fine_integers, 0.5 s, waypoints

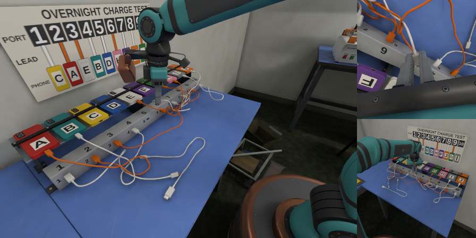R 625 -264 128, 9 1 -100, -22 97 -1, 11. Camera 526 227 403, 4 -80 -59, -100 -4 -2
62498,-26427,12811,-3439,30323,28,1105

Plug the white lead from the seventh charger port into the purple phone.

62747,-30810,11999,4073,30271,-319,27
